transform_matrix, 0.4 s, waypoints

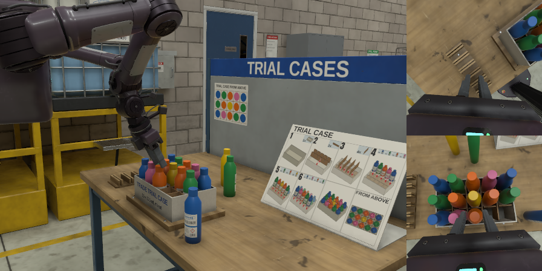R 450 35 986, 45 6 -89, 14 -99 0, 38. L 488 357 1017, 17 -12 -98, -57 -82 0, 18. Base. Camera 73 -1027 1290, 44 88 -19, 89 -45 1
right matrix: 0.881 0.141 0.451 0.450 0.127 -0.990 0.061 0.035 0.455 0.004 -0.890 0.986; gripper: 0.038
left matrix: 0.806 -0.567 0.170 0.488 -0.555 -0.824 -0.116 0.357 0.206 -0.001 -0.978 1.017; gripper: 0.018
base: 0.000 0.000 0.000

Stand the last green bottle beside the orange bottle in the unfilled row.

right matrix: 0.836 0.217 0.503 0.526 0.187 -0.976 0.109 0.040 0.515 0.004 -0.857 1.016
left matrix: 0.806 -0.567 0.171 0.487 -0.555 -0.824 -0.117 0.357 0.207 -0.001 -0.978 1.017
